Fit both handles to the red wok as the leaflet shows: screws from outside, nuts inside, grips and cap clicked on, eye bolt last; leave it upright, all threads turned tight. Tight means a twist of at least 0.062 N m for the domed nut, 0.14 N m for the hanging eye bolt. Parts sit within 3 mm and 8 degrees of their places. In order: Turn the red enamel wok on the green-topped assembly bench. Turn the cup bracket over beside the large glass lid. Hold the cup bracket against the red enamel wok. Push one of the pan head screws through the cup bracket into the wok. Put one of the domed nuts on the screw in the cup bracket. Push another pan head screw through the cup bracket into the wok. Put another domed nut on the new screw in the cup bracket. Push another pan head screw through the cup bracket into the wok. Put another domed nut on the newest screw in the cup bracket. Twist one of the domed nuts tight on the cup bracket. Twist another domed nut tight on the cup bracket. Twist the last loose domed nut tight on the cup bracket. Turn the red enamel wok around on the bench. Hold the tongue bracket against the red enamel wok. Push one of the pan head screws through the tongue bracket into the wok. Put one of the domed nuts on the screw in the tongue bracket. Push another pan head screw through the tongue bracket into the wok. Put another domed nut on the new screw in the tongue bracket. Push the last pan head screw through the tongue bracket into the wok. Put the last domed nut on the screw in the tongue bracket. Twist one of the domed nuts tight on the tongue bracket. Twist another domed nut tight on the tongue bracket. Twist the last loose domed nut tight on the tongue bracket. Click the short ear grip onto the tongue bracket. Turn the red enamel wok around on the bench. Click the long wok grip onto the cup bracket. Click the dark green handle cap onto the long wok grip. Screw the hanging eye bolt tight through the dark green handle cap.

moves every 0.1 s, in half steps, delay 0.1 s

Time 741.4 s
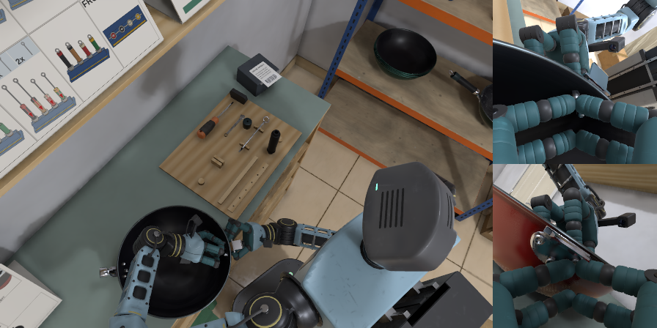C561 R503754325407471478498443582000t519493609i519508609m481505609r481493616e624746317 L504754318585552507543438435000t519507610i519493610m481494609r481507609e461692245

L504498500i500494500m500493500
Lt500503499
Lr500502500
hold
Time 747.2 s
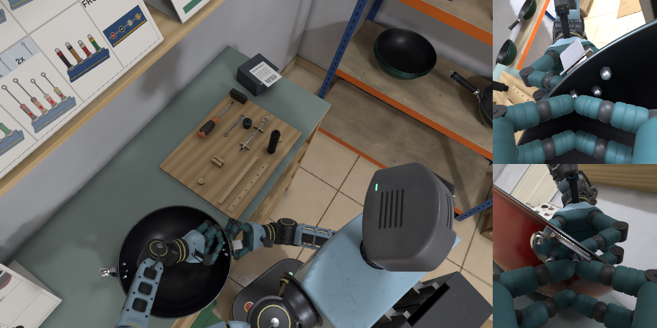C561 R503754325407471478498443582000t519493609i519508609m481505609r481493616e624746318 L502754325575556536489564424000t519507609i519493610m481495608r481506608e462683240

hold
L506496502522508506500i500513490m500510492r500490492
L505492506559524517500
L507486509596538528500t500492494i500514488m500511491r500489491
L509482507620546532500
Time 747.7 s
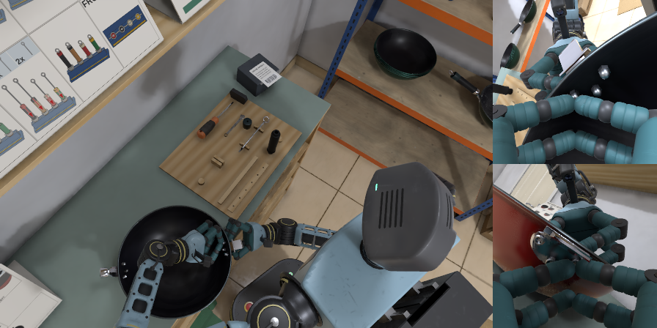C561 R503754325407471478498443582000t519493609i519508609m481505609r481493616e624746318 L502753325575555538484571431000t519507609i519493610m481495608r481506608e462684239

L512480505630550533500t500491494i500515487m500512490r500488490
L512480501632554531500
L512480499632556531500t500491494i500516486m500513489r500487489
L512482495630558531500t500493495i500514488m500512489r500488490
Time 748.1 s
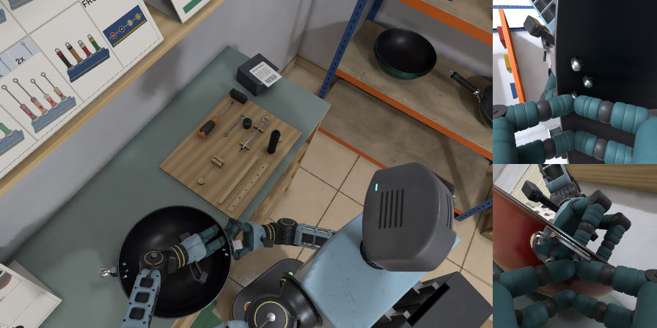C561 R503754325407471478498443582000t519493609i519508609m481505609r481493616e625746318 L503750326579538549459591496000t519505607i519494609m481495608r481505608e463686237

L510486495608550525500t500496497i500511491m500510492r500490492
L508492497571532516500t500498499i500508494m500507495r500493495
Lt500499501i500505497m500504498r500496498
Lt500499501
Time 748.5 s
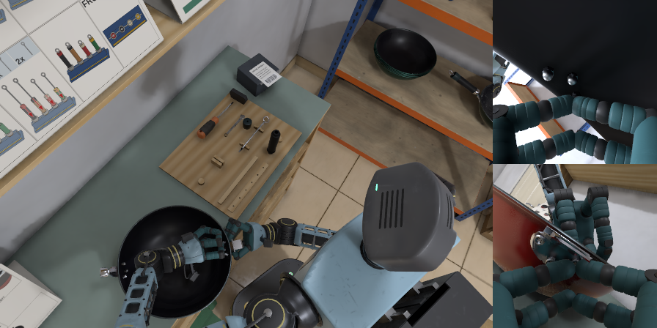C561 R503754325407471478498443582000t519493609i519508609m481505609r481493616e624746318 L504747325587522544454569556000t519504607i519494609m481495608r481505608e462689241

Li500505497m500504497
Lt500499500
Rt500503498i500496497r500501500 L504500502500500500500i500506496m500505496
Rt500501499i500499499m500499500 Lt500502501i500503497m500502498r500498498
Rt500499500i500501500m500501500r500499500 Lt500506502i500497499m500496499r500504499
Rt500496500i500503500m500504500r500497499 Lt500509502i500493499m500492500r500507500
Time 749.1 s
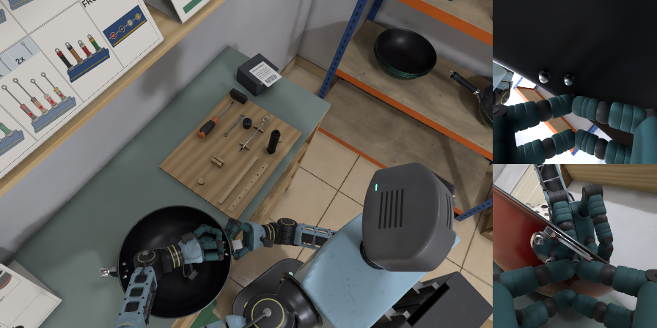C561 R503754325407471478498443582000t519493609i519508609m481505609r481493616e624746318 L504747325588520542455563564000t519504607i519493610m481495609r481506609e461689242

Rt500494500i500506500m500506500r500494499 L504498500r500507500
Rt500494501i500508501m500508500r500490496
Ri500504500r500494495 Lt500502500
Ri500501500r500497495
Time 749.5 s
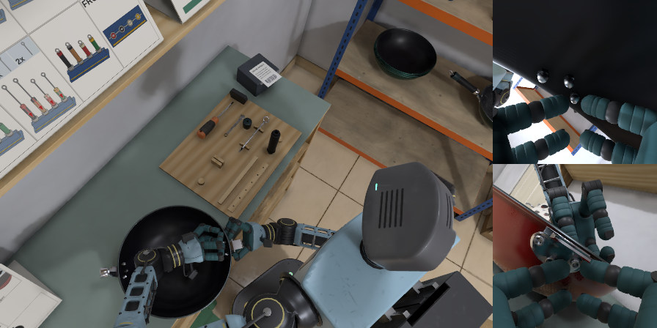C561 R503754325407471478498443582009t519488608i519513609m481510609r481488615e624746318 L505747325588520542456563564010t519513609i519487609m481487609r481513609e461689242

hold
Rr500501498
hold
Rt500499501r500501499
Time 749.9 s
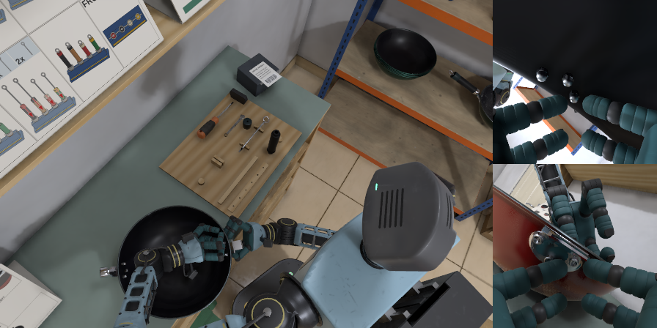C561 R503754325407471478498443582012t519486609i519514609m481514610r481485610e624746318 L505747325588520542456563564012t519514609i519486609m481487610r481514609e461689242

L502498498
hold
Rt500499500
hold
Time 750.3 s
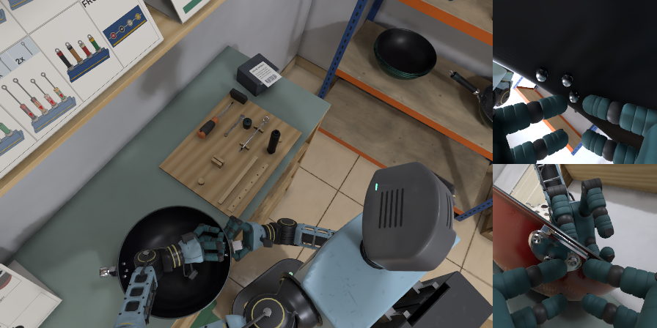C561 R503754325407471478498443582012t519486609i519514609m481514610r481486610e624746318 L505747325588520542456563564012t519514609i519486609m481486610r481514609e461689242

Rt500499500
L502500500
hold
hold
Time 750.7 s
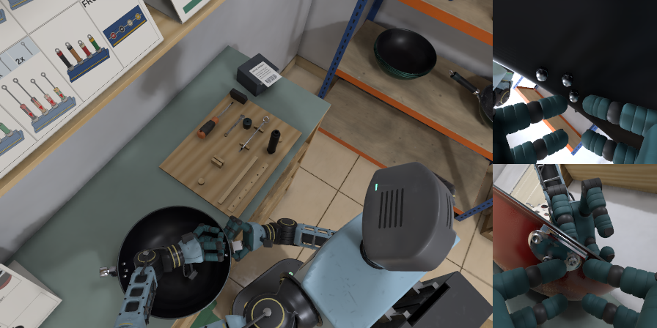C561 R503754325407471478498443582013t519486609i519514609m481514610r481486609e624746318 L505747325588520542456563564012t519514609i519486609m481486610r481514609e461689241

hold
hold
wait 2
Rt500501500
hold
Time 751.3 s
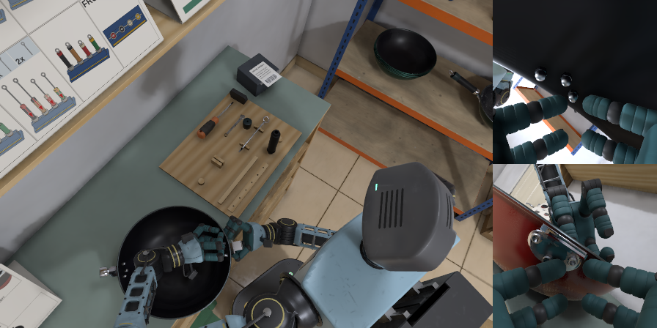C561 R503754325407471478498443582013t519485609i519514609m481514610r481486609e624746318 L505747325588520542456563564012t519514609i519486609m481486610r481514609e461689242

hold
hold
hold
hold
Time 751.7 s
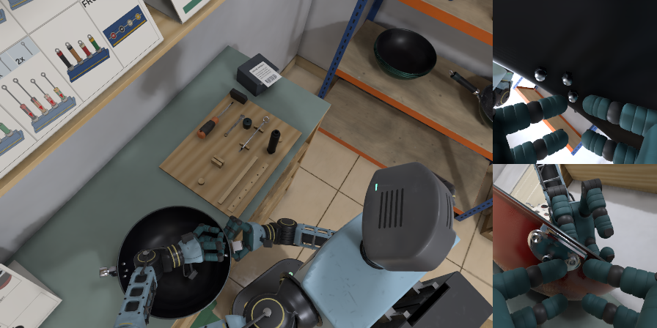C561 R503754325407471478498443582012t519486609i519514609m481514610r481486609e624746318 L505747325588520542456563564012t519514609i519486609m481486610r481514609e461689242

hold
hold
Rt500505500i500495500m500495500r500505500
R504500498
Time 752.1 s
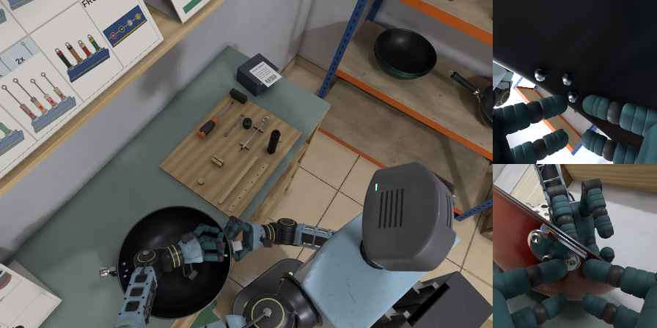C561 R503754325407471478498443582012t519486609i519514609m481514610r481486609e624746318 L505747325588520542456563564012t519514609i519486609m481486610r481514609e461689242

Rt500505500i500495500m500495500r500505500
Rt500505500i500495500m500495500r500505500
R502498498t500505500i500495500m500495500r500505500
Rt500500499i500495500r500505499 L502498500
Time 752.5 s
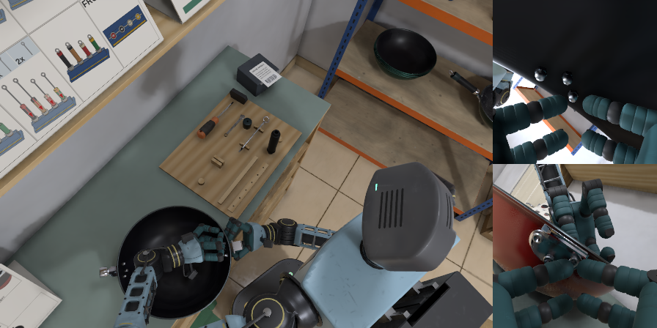C561 R503754324407472478498443582001t519492609i519509609m481508610r481491609e625746317 L505747325588520542456563564012t519514609i519486609m481486610r481514609e461689242

Rt500505495i500492493m500493493r500507493
Rt500511488i500483482m500484482r500516483
Rt500518481i500478471m500478471r500522472
Ri500477470
Rm500479475r500521475
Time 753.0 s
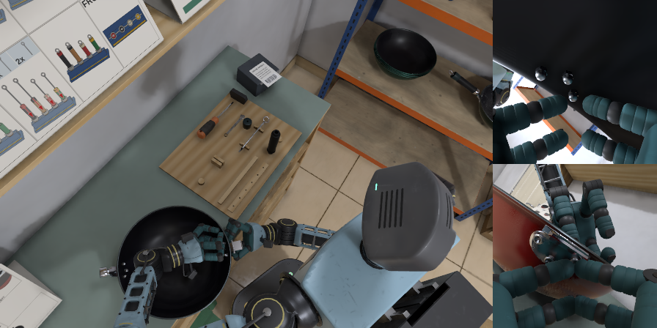C561 R503754324407471478498443582000t519492609i519507609m481505607r481495607e624746317 L504747325588520542456563564012t519514609i519486609m481486610r481514609e461689242

Rr500521476
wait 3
R502500498488494495500
R502502496477490490500
R502502494467486487500
R504502494465484487500
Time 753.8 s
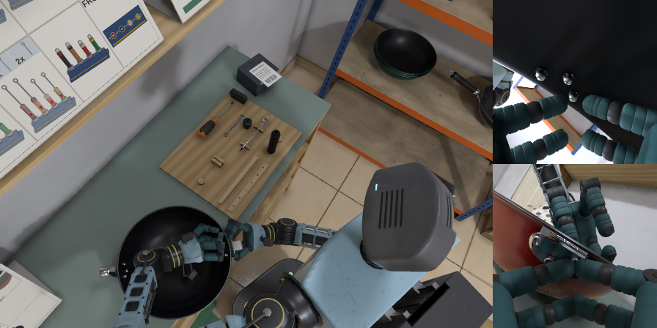C561 R503754324407473477494449586000t519492609i519507609m481504606r481496606e625746318 L504747325588520542456563564012t519514609i519486609m481486610r481514609e461689242

R504502494473488490500
hold
hold
hold
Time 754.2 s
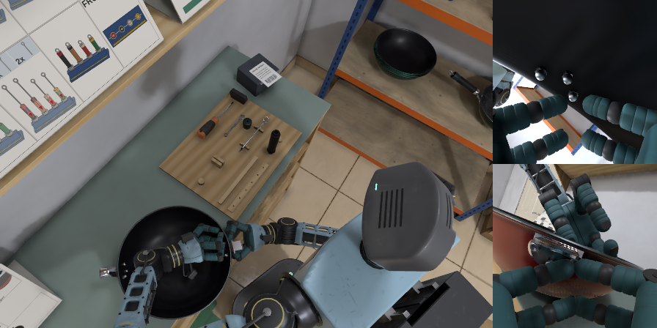C561 R503755323407474475486462591000t519492609i519507609m481504606r481496606e626747321 L504747325588520542456563564012t519514609i519486609m481486610r481514609e461689242

hold
R502500498490496497500
R502500496480492494500
R502500496480492494500
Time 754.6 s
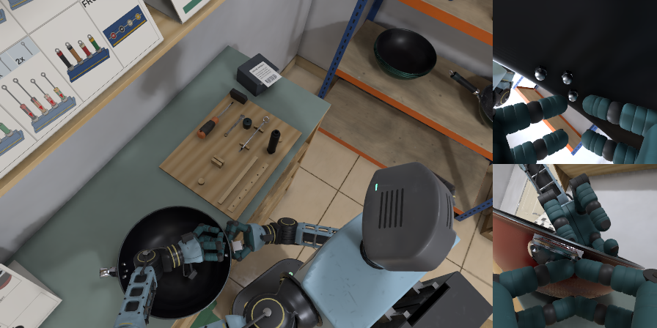C561 R503755323407474475486463592000t519492609i519507609m481504606r481496606e626747321 L504747325588520542456563564012t519514609i519486609m481486610r481514609e461689242

hold
hold
hold
hold
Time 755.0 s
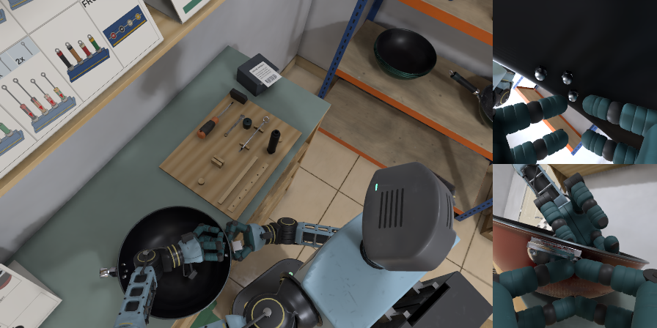C561 R503755323407475474482471594000t519492609i519507609m481504606r481496606e626747322 L504747325588520542456563564012t519514609i519486609m481486610r481514609e461689242

R502500498492496497500
R502500498486494495500
hold
hold
hold
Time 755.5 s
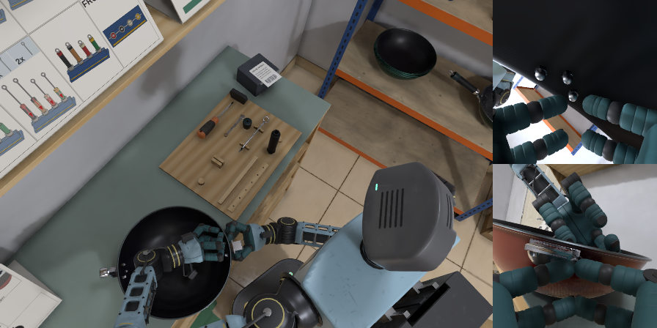C561 R503755322407475473479475595000t519492609i519507609m481504606r481496606e626747323 L504747325588520542456563564012t519514609i519486609m481486610r481514609e461689242

hold
R504500498492496497500
R504500498486494495500
R504500498486494495500t500518483i500477469
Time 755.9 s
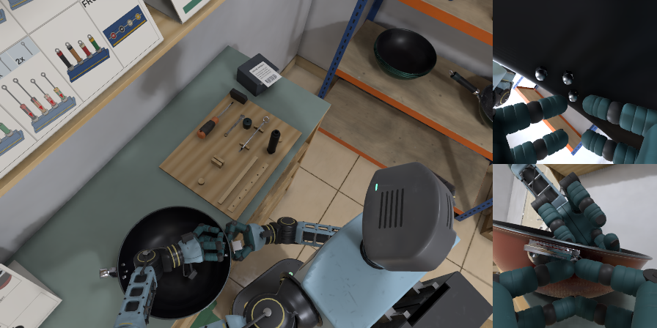C561 R503755322407475473478477595000t519492609i519507609m481504606r481496606e626747323 L504747325588520542456563564012t519514609i519486609m481486610r481514609e461689242

hold
hold
hold
hold
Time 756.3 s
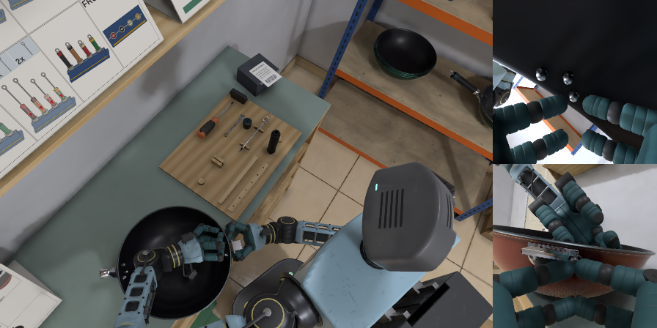C561 R503755322407476472475483595000t519492609i519507609m481504606r481496606e627747324 L504747325588520542456563564012t519514609i519486609m481486610r481514609e461689242

R502498498496498500500
R502498498492496497500
R502498498492496497500
hold
hold
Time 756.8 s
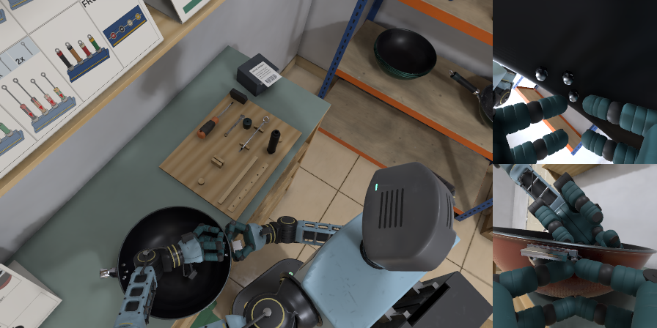C561 R503755322407476471474486596000t519492609i519507609m481504606r481496606e627747325 L504747325588520542456563564012t519514609i519486609m481486610r481514609e461689242

R502498498498500500500
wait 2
Rt500510492i500485485m500487489r500512489
Rt500500501i500500499m500501500r500501500
Rt500498500i500502500m500502500r500498500
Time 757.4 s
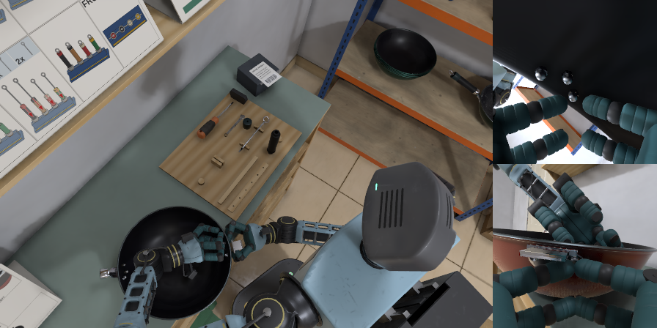C561 R503755322407476471474487596000t519492609i519507609m481505607r481495606e627747325 L504747325588520542456563564012t519514609i519486609m481486610r481514609e461689242

Rt500495500i500505500m500504499r500496499
R502500500t500492500i500508500m500506500r500493500
Rt500495500i500506500m500506501r500494501
Rm500505502r500495502
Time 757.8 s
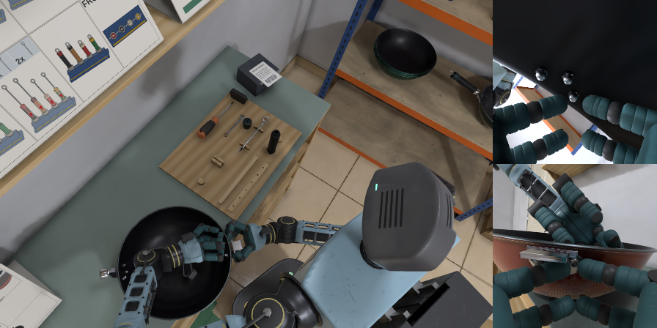C561 R503755322407476471474488596007t519488609i519511609m481509607r481491607e627747325 L504747325588520542456563564012t519514609i519486609m481486610r481514609e461689242

Ri500501500r500497502
Rm500502501
hold
Rr500499500 L496500498480490494500
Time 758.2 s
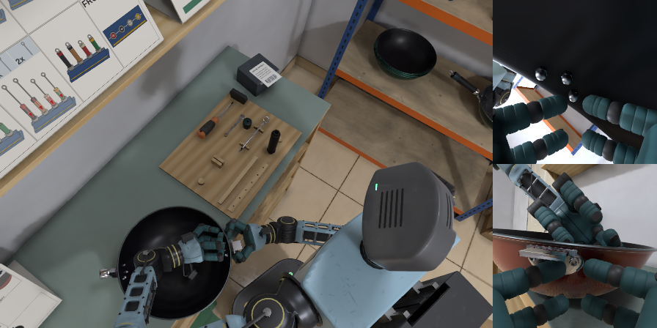C561 R503755322407476471474488596013t519485609i519515609m481513609r481487608e627747325 L504747325588520542456563564012t519514609i519486609m481486610r481514609e461689242

Rr500499500 L482500497445474486500
R504500500 L476504494409458479500
R508500501 L478510494390450475500
R514504501502502500500 L487516493382446474500
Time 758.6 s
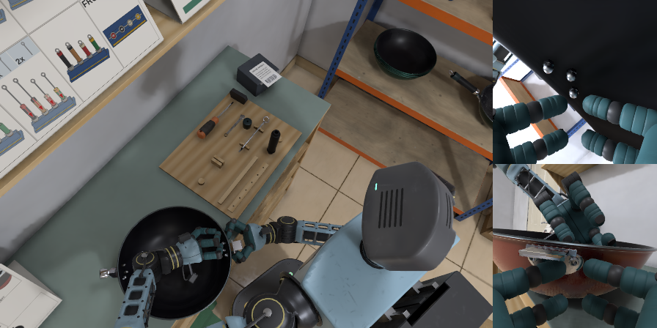C561 R503755322407476471473488596013t519485609i519515609m481514609r481486609e627747325 L502747325585525546454578543012t519514609i519486609m481486610r481514609e462688239

R520506504504504502500 L493520491380448474500
R524512500514512503500 L495522490378450474500
R525516492530524506500 L495522486378452472500e493488507
R521518486540530507500 L497520482378452470500
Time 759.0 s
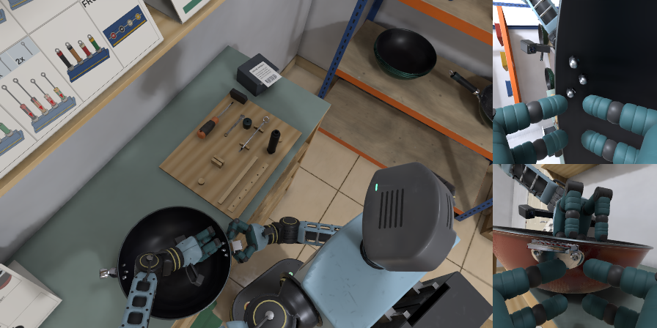C561 R506756322407476473476485596013t519485609i519515609m481514609r481486609e629747324 L500751324577545546464589473012t519514609i519486609m481486610r481514609e464685234

R518516481540532505500 L500518480380452468500
R513512485530524502500 L502518476382452466500
R509506491518516501500 L504514474382452464500
L506510472383450462500
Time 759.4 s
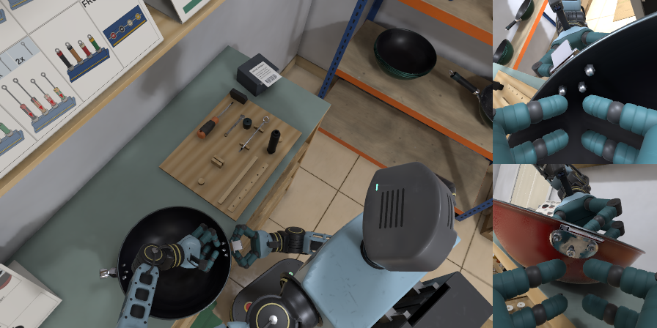C561 R508759320404478483492465593013t519485609i519515609m481514609r481485609e631744313 L499754320576557532493555417012t519514609i519486609m481486610r481514609e462684237

L508508475384450465500
R502500500 L508504479404458470500
L507502485437474481500
L505500492
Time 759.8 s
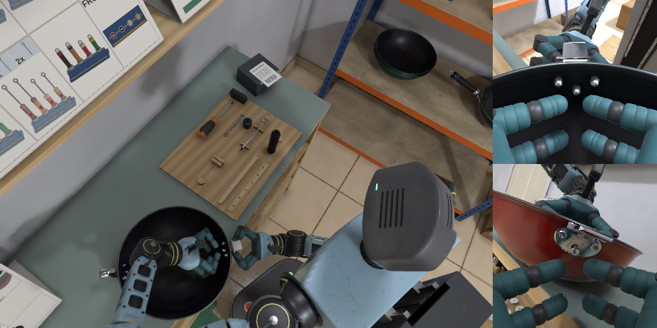C561 R509759320404478486495462592013t519485609i519515609m481514609r481485609e631743310 L500756316581556517524494403012t519514609i519486609m481486610r481514609e461684242

hold
hold
hold
R500498498
R496496498
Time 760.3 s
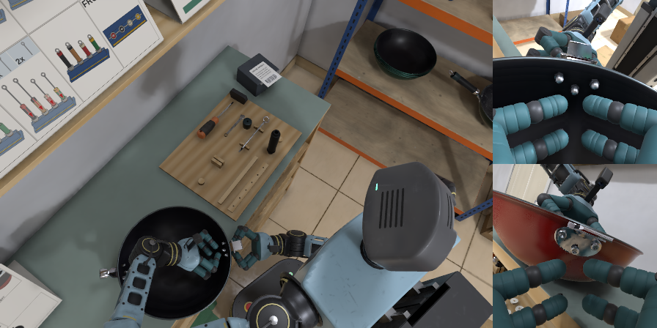C561 R509759320404478486495462592013t519485609i519515609m481514609r481485609e630743310 L500756315582555513528480406012t519514609i519486609m481486610r481514609e460684243

R490494497500498500500
R484492497
R482490497
R482490495
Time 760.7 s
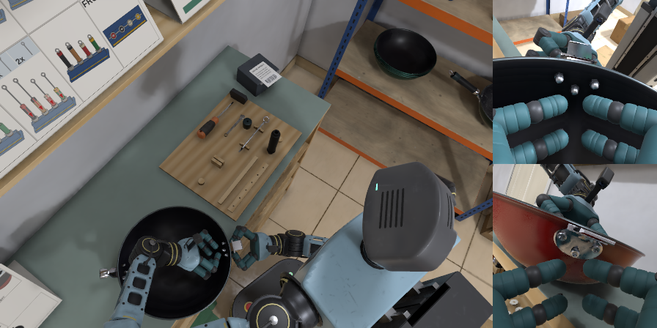C561 R507759320404478485494462592013t519485609i519515609m481514609r481485609e629743311 L500756315582555513528481406012t519514609i519486609m481486610r481514609e460684243

R486492495
R490494495
R494494498
hold
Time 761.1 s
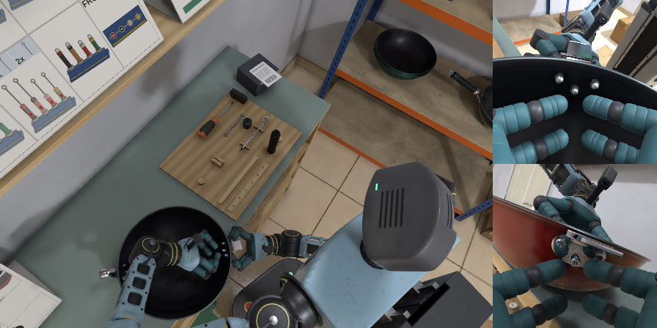C561 R504758319404478485494462592013t519485609i519515609m481514609r481485609e627743311 L500756315582555513528481406012t519514609i519486609m481486610r481514609e460684243

R498496500
R500498500500498502500
hold
hold
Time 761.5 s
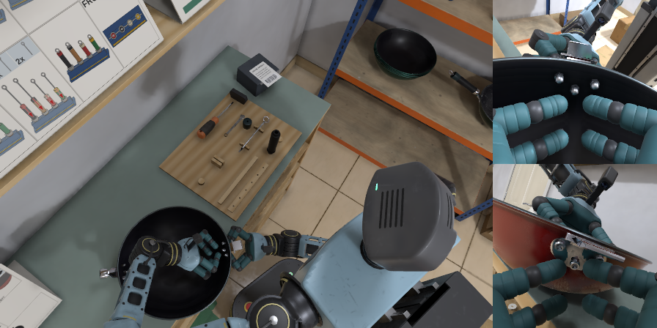C561 R503757319404478485494462592013t519485609i519514609m481514609r481485609e627744311 L500756315582555513528481406012t519514609i519486609m481486610r481514609e460684243

R502498500500500500500
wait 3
R502500498t500505500i500496501m500495500r500505500
hold
Rt500505500i500495500m500495500r500505500
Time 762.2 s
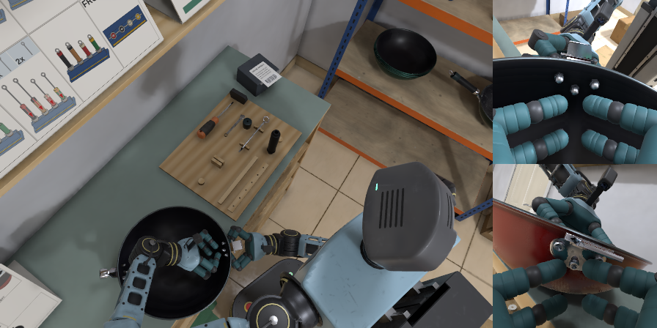C561 R503757319404477484494462592012t519486609i519514609m481514609r481486609e627744311 L500756315582555513528481406012t519514609i519486609m481486610r481514609e460684243

Rt500505500i500495500m500495500r500505500
Rt500505500i500495500m500495500r500505500
Rt500500499i500500499m500495500r500505500
Rt500501499i500498499m500498499r500502499
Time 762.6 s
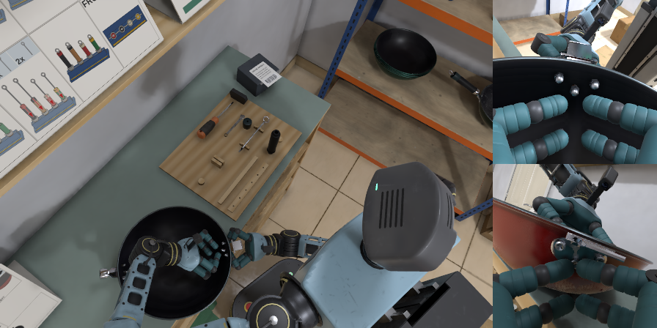C561 R503757319404477484494462592001t519492609i519509609m481508609r481492609e627744311 L500756315582555513528481406012t519514609i519486609m481486610r481514609e460684243

R500498500t500503498i500495497m500497497r500503497
Rt500505497i500493496m500495495r500505495
Rm500495496
hold
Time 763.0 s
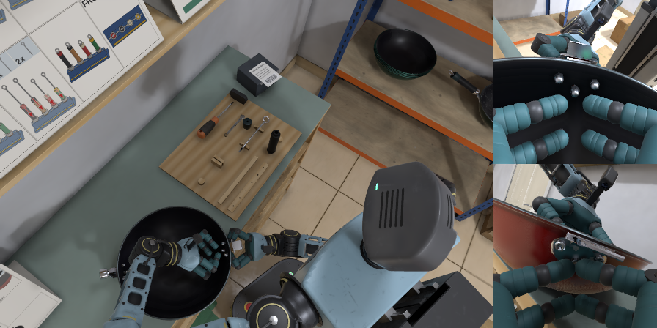C561 R503757319404477484494462592000t519493609i519508609m481506608r481494608e627744311 L500756315582555513528481406012t519514609i519486609m481486610r481514609e460684243

Rt500504497
hold
hold
Rt500504498m500498501r500502501
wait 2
Rr500502500
